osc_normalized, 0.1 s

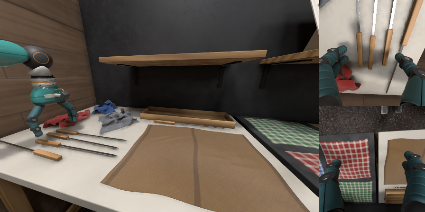R 354 -301 204, 0 0 -100, 1 100 0, 126, tips 0 -75 146, 12 74 147, -12 74 147. L 471 488 62, 1 0 -100, -100 1 -1, 99, tips 0 58 146, 12 -58 147, -12 -58 147. Base. Head 13 17. Camera 199 21 248, 93 22 -29, 23 -97 0

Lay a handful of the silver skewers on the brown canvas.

[0.000, 0.000, 0.000, 0.000, 0.000, 0.000, -1.00, 0.000, 0.000, 0.000, 0.000, 0.000, 0.000, 0.000, 0.000, 0.000, 0.000, -0.001, -0.060, 0.000, 0.000, 0.000, -0.51, 0.000, -0.027, 0.001, 0.000, 0.019, 0.001, 0.000, 0.019, 0.001, 0.000, 0.000, 0.000, 0.000, 0.000]
